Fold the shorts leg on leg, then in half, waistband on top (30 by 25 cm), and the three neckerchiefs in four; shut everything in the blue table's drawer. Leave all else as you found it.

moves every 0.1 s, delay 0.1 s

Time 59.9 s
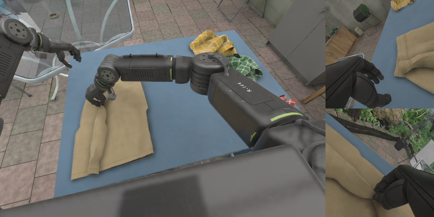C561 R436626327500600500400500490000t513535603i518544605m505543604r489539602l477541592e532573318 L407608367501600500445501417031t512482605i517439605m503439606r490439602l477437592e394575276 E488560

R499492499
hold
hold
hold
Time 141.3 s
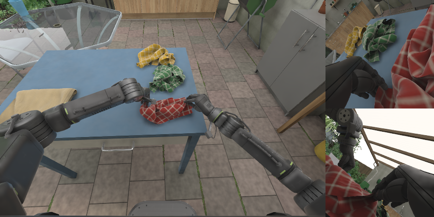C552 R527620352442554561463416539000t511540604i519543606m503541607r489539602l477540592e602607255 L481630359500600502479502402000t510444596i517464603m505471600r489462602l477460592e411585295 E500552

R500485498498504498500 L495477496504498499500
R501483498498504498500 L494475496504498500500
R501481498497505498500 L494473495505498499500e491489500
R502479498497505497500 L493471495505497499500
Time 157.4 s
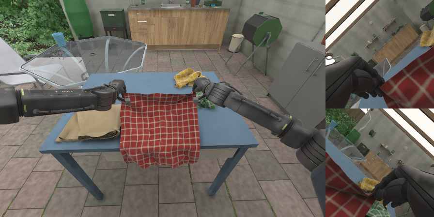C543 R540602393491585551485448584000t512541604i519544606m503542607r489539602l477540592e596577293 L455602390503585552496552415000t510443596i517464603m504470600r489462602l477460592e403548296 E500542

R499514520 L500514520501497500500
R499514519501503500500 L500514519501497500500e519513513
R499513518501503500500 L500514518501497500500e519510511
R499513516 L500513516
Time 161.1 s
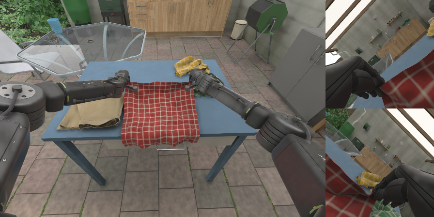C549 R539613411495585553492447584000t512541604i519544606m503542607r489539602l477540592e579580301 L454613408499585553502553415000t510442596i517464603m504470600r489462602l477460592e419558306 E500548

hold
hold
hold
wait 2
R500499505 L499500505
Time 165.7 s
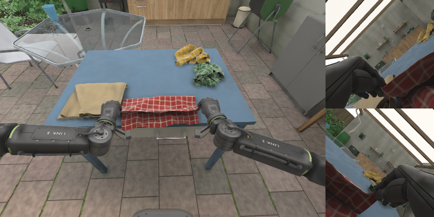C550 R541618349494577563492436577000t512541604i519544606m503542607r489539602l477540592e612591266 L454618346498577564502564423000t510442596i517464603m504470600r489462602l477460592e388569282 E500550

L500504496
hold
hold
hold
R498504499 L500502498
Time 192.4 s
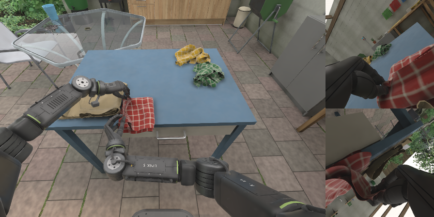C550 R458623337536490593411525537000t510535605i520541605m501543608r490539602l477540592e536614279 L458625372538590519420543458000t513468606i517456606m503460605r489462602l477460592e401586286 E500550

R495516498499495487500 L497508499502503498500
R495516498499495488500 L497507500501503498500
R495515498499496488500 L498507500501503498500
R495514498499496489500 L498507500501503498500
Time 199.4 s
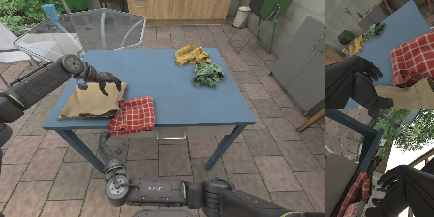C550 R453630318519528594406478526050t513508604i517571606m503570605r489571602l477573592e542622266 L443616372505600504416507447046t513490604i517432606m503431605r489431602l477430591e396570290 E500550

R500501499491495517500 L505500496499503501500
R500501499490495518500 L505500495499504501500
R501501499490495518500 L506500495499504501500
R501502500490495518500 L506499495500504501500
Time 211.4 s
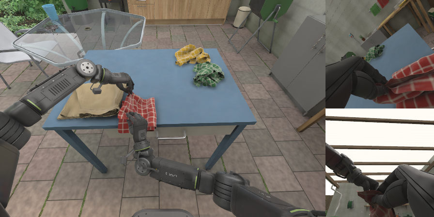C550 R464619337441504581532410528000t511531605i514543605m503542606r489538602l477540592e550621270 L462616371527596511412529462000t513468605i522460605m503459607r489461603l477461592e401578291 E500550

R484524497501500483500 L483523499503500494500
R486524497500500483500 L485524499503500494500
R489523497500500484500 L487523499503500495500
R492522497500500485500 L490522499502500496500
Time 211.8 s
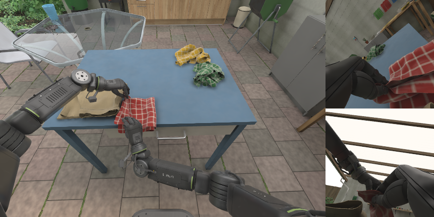C550 R458627337443514581514405527000t511531605i514543605m503542606r489538602l477540592e547620271 L456624371533593514414536463000t513467605i522460605m503458607r489461603l477461592e400583288 E500550

R494520497500500486500 L492521499502500497500
R496518497500500488500 L494519499501499497500
R497515497500500490500 L495517499501499498500
R499510497 L498510499501500498500
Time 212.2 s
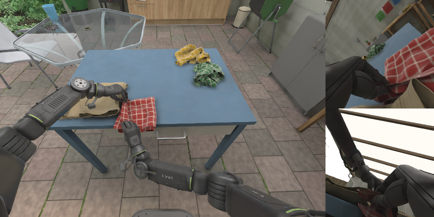C550 R456634336446522581500404527000t511531605i514543605m503542606r489539603l477540592e546620270 L454630371537592516416540464000t513467605i522460605m503458607r489461603l477461592e402587287 E500550

hold
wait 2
L500499500
hold
hold
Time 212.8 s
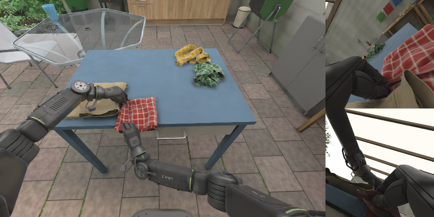C550 R456635336447524581498404527000t511531605i514543605m503542606r489539603l477540592e546621270 L453632371538591516416541464000t513467605i522460605m503458607r489461603l477461592e403588287 E500550

hold
Rt503517494i502489496m501495497r500501500l500501500 Lt501485494i495507497m500505496r500499500l499498500
R501498498t502507497i503498499m501502499r500507500l499506500 Lt501495497i496500499m500498498r500493500l498494501
Rt501496499i502508500m500512500r500513500l498514501 L501498500t500506499i497490500m500488500r499487500l499487501
Rt501492499i502514501m500512500r500514500l500518501 Lt501510500i498488500m501488500r500486501l500486500
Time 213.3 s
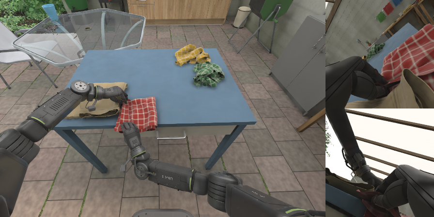C550 R456635336447524581498404527002t512531605i516544606m503547606r489545603l476546592e546621270 L453632371538591516416541464000t511467604i519457605m503454606r489455602l476454592e403588287 E500550

R501498499500500500500t501491500i502516500m500510499r501508499l502508500 Lt502512501i499485500m500489499r501492499
Rt500494500i501508499m500504499r500506499l502505499 Lt501507501i499492501m500496499r501494499l501494499
Rt500498500i500501499r500503500 Lt500502500i500497500l500496500
Ll500498500
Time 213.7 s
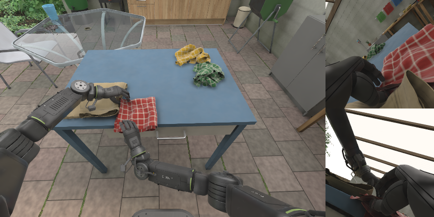C550 R456635336447524581498404527021t513523604i518557605m503556605r489555602l477557592e546621270 L453632371538591516416541464021t513478605i518444606m503444605r490444602l477443592e403588287 E500550

Ri500499500
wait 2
R501498499
hold
R501498499 L502498499
hold
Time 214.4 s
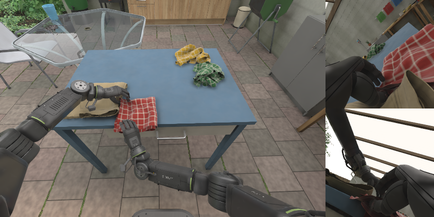C550 R456634336447524581498404527020t513523604i518556605m503556605r489556602l477558592e547621270 L453632371538591516416541464020t512477604i518444605m503444605r490444602l477443592e403588287 E500550

hold
hold
R502499493 L497494498500500501500
R504500486 L493488498499499503500
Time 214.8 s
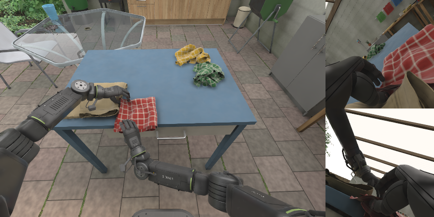C550 R456634336447524581498404527020t513523604i518556605m503556605r489556602l477558592e547621270 L453631371538591516416541464020t512477604i518444605m503444605r490444602l477443592e402588287 E500550

R507500479 L490482498498498504500
R509500476 L490478499498497505500
R510499476 L490475499498495505500
R512498477500500499500 L492473500498494505500e487479499
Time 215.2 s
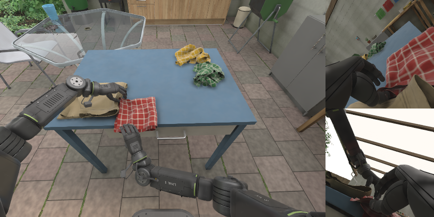C550 R459635329447524581497404527020t513523604i518556605m503556605r489556602l477558592e551623266 L450625371532593515415536461020t512477604i518444605m503444605r490444602l477443592e399583286 E500550

R513495479500500498500 L493473500497493505500
R515492482 L495474500497493505500
R514490485501500498500 L497477500498494504500
R513490489 L498481500498495503500
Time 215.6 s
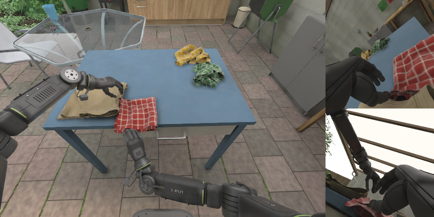C550 R463633322447526581495404527020t513523604i518556605m503556605r489556602l477558592e557624263 L447617371526595515417530453020t512477604i518444605m503444605r490444602l477443592e394577285 E500550

R509493493 L500487500499496502500
hold
R502498498500499500500
hold
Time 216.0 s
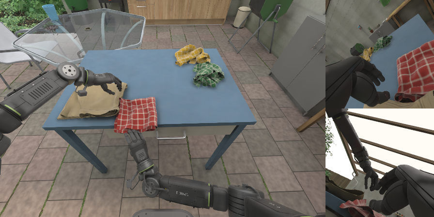C550 R465632321447526581494404527020t513523604i518556605m503556605r489556602l477558592e560624262 L447614372524596515418528450020t512477604i518444605m503444605r490444602l477443592e393575285 E500550

hold
hold
R507494501498500498500t500494500i500506500m500506500r500506500l500506500 L504498498500499500500t500506500i500494500m500494500r500495500l500494500
R513489502495500496500t500489500i500511500m500511500r500511500l500511500 L507497498500497500500t500511500i500489500m500489500r500489500l500488500
R520483504493500493500t500489500i500511500m500511500r500511500 L511496498500495500500t500511500i500490500m500489500r500490500
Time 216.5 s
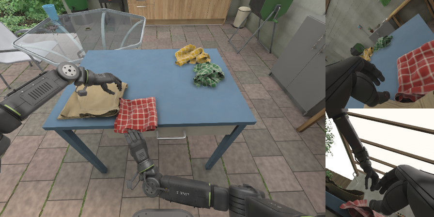C550 R466631321447527580493404528027t513520604i518559605m503559605r489559602l477561592e563624262 L447614372524596515419528449027t512480604i518441605m503441605r490441602l477439592e393575285 E500550

R524479505491500492500i500506500m500506500l500506499 L513495497500493501500i500494500
R527475507490500491500t500497500 L515494497500492501500
R530473509489500490500l500501500 L516494497500492501500r500499500
R532473511489499489500e534487507 L517494497499491500500
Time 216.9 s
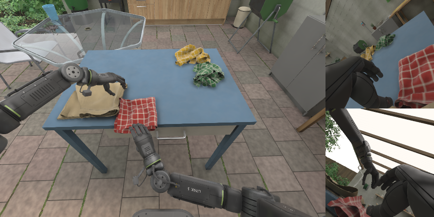C550 R473625323451541577484409538043t513511604i518567605m503567605r489568602l477570591e573623259 L451613371522596516422527443044t512489604i518433605m503432605r490433602l477431592e392573285 E500550

R535474513488499489500e536481516 L519494497500490500500
R537476515487499488500e538474525 L520494496500490500500
R538479517486499487500 L522495496500489500500
R540483518486500488500 L522496496500489500500
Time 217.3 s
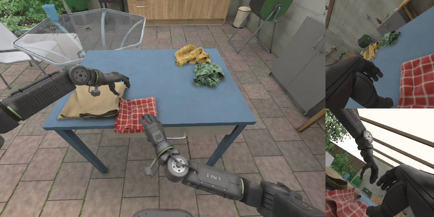C550 R485617328456557569472418551044t513511604i518567605m503567605r489568602l477570592e585615266 L457611370519596518429527434044t512489604i518433605m503432605r490432602l477431592e392571285 E500550

R541487520486501489500 L524497496499489500500
R542491523485502491500 L524498496500489500500e507498508
R542492527485503492500 L525498496500490500500
R543493531486504492500 L525499496500490500500
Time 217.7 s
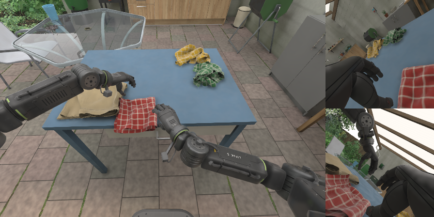C550 R499613334465573559464432563044t513511604i518567605m503567605r489568602l477570592e596603273 L464610370517597520438526426044t512489604i518433605m503432605r490432602l477431592e394571288 E500550

R543493534486504492500e525458517 L525499496500490500500
R542494536487504493500e522458517 L525499496500490500500
R542494538487504493500 L525499496500491500500
R540495539487504494500 L525499496500491500500
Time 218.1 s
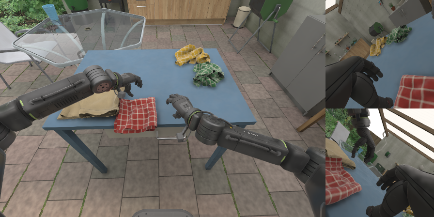C550 R513612346474584548461446574044t513511604i518567605m503567605r489568602l477570592e604590278 L472610369514597522447526419044t512489604i518433605m503432605r490432602l477431592e398573291 E500550

R539494539487503494500 L524499496501492500500
R537495539488503494500 L522499496501492500500
R535496538489503494500 L521499496500493500500
R532497536490503495500 L520499497500493500500
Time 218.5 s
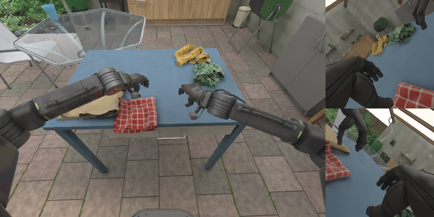C550 R526611358482592536461460583044t513511604i518567605m503567605r489568602l477570592e607579282 L480610367512597523455526415044t512489604i518433605m503432605r490432602l477431592e403576294 E500550

R529497533491503495500 L518499497500494500500
R525497530492503496500 L517499497500495500500
R522497526494502496500 L514499497500495500500
R514498517
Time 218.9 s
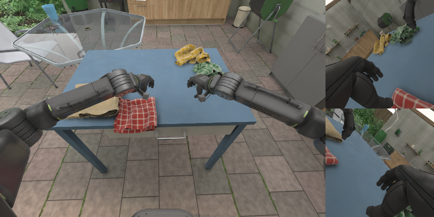C550 R536610369488596526462471588044t513511604i518567605m503567605r489568602l477570592e605573286 L486610367510597524461526412044t512489604i518433605m503432605r490432602l477431592e408578296 E500550

L504500498
hold
hold
R500499499 L500499499
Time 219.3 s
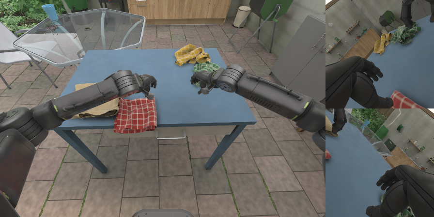C550 R539610373489596524461474588044t513511604i518567605m503567605r489568602l477570592e605572287 L488610367510597524463526411044t512489604i518433605m503432605r490432602l477431592e409579297 E500550

L500499499
hold
hold
L499500499
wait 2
B501497500
L499499498 B505489501
B510477502
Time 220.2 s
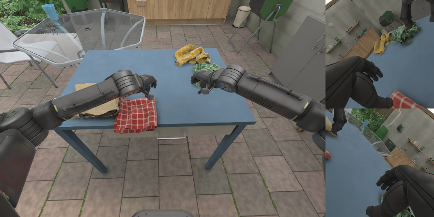C550 R539610373490596524461474588044t513511604i518567605m503567605r489568602l477570592e606572288 L488610367510597524463526411044t512489604i518433605m503432605r490432602l477431592e411579297 E500550

L503500500 B516466503
B520456504
B523448505
B526443505
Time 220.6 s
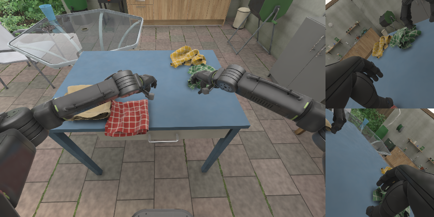C550 R539610373490596524462474588044t513511604i518567605m503567605r489568602l477570592e608572289 L488610367510597524463526411044t512489604i518433605m503432605r490432602l477431592e413579298 E500550

R500499498500500500500 B527440505
B527441505
B525444505
B523450505
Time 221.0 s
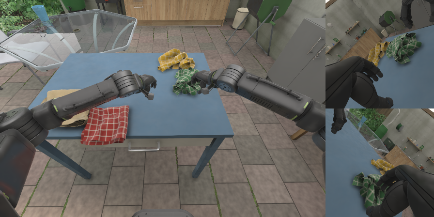C550 R539610373489597524462474588044t513511604i518567605m503567605r489568602l477570592e605572287 L487610366510597524463526411044t512489604i518433605m503432605r490432602l477431592e409579297 E500550

B519457504
B515467503
L497499498 B510478502
hold
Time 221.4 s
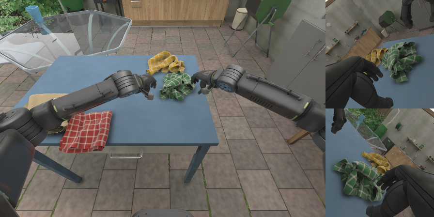C550 R538610372489597524462474589044t513511604i518567605m503567605r489568602l477570592e604572287 L487610366509597524463525411044t512489604i518433605m503432605r490432602l477431592e408579296 E500550

hold
hold
hold
hold
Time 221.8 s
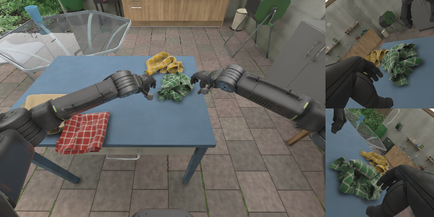C550 R539610373490596524461474588044t513511604i518567605m503567605r489568602l477570592e606572287 L487610366510597524463526411044t512489604i518433605m503432605r490432602l477431592e409579297 E500550

hold
R500499499
hold
hold
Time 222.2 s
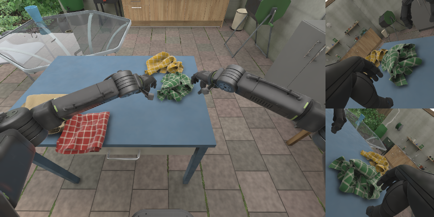C550 R539610373489597524462474589044t513511604i518567605m503567605r489568602l477570592e605572287 L487610366510597524463526411044t512489604i518433605m503432605r490432602l477431592e409579296 E500550

hold
hold
B503500500
B511500500
B523500500
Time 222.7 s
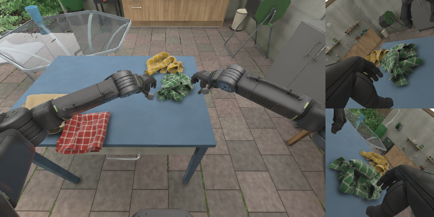C550 R539610373490596524462474588044t513511604i518567605m503567605r489568602l477570592e605572289 L487610367510597524463526411044t512489604i518433605m503432605r490432602l477431592e409579298 E500550

B535501500
B544501500
B547501500
B546501500
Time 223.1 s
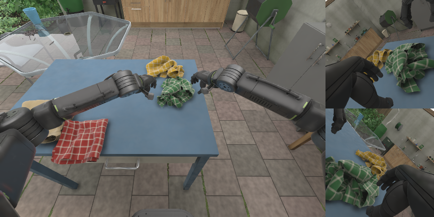C550 R539610373490597524462474589044t513511604i518567605m503567605r489568602l477570592e605572290 L487610367510597524463526411044t512489604i518433605m503432605r490432602l477431592e409579299 E500550

B540501500
B530500500
B517500500
hold
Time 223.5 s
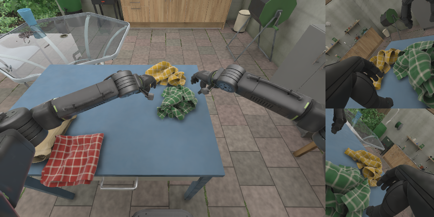C551 R539610372490597524462474589044t513511604i518567605m503567605r489568602l477570592e605572286 L487611366510597523463525411044t512489604i518433605m503432605r490432602l477431592e409579296 E500550

hold
hold
hold
hold
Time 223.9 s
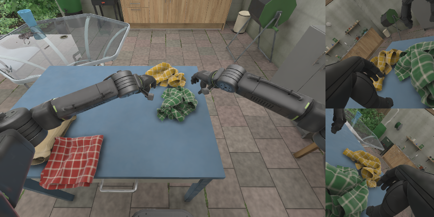C550 R539610373490596524461474588044t513511604i518567605m503567605r489568602l477570592e605572288 L487610366510597524463526411044t512489604i518433605m503432605r490432602l477431592e409579297 E500550

hold
hold
hold
hold
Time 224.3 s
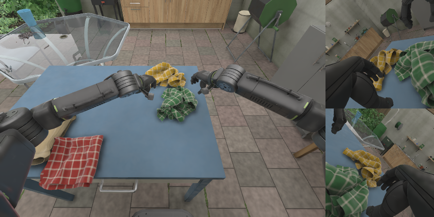C550 R539610373490597524461474589044t513511604i518567605m503567605r489568602l477570592e605572287 L487610366510597524463526411044t512489604i518433605m503432605r490432602l477431592e409579296 E500550

hold
R497499492t500503500i500498500m500497500r500498500l500498500 L498500500501504500500t500497500i500502500m500503500r500502500l500502500
R493499484499500499500t500502500i500499500m500499500r500495500l500495500 L496500501501507499500t500495500i500505500m500505500r500505500l500505500
R489499475498500499500t500507500i500496500m500498500 L495501502502511498500t500495500m500505500
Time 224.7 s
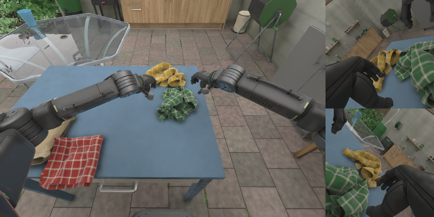C550 R538610372490597524462474589041t513512604i518566605m503566605r489567602l477568592e605572286 L487610366510597524461526412042t512488604i518434605m503434605r490433602l477432592e408578296 E500550

R486500470497500499500t500504500m500497500 L494502503503514498500t500495500i500505500m500505500r500505500l500505500
R483500468496500499500t500505500 L495504505503517498500t500496500i500504500m500504500r500504500l500504500
R481501467496500498500t499500500 L495505506504519497500t500499500i500501500m500501500
R478501468495499498500t500499500 L497506507504520497500t500494499i500503499m500502499
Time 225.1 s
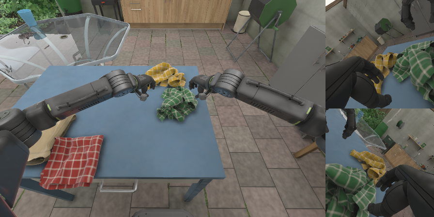C550 R534610362491597521461477589033t513517605i518563605m503563605r489563602l477565592e606573285 L486611368516596524448529420030t513482604i518440605m503440605r490439602l477438592e405577295 E500550

R475502470495499498500t500499500 L497506509504521497500t500499500i500501500m500501500
R473503473496500498500 L499507510503519497500t500494499i500503500m500502500
R471505476496502498500 L501509511502516498500t500501500i500500501m500500501
R469510479496503498500e480508515 L504511512502514498500
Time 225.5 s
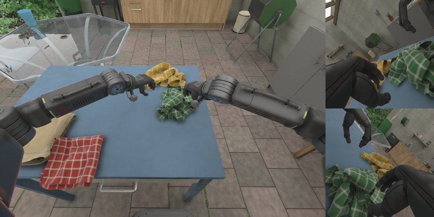C550 R526611353493598516461483590034t513516605i518563605m503563605r489563602l477565592e603575287 L486614371525594523432534435024t513478604i518442605m503441605r490440602l477439592e405574296 E500550

R467514481496503499500 L506513512502513499500i500499500
R466518484497502499500 L509515512501513499500
R466520487497502499500 L511515512501513499500
R467521490497502499500 L512515512501512498500m500500499
